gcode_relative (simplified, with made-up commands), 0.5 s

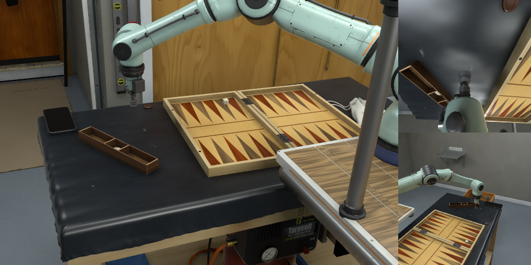R 780 478 72, -1 0 -100, 30 -95 0, 40. Camera -504 781 670, 82 -33 -46, -36 -93 3

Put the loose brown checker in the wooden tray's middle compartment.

G91 G1 X96.2 Y-58.6 Z-11.2
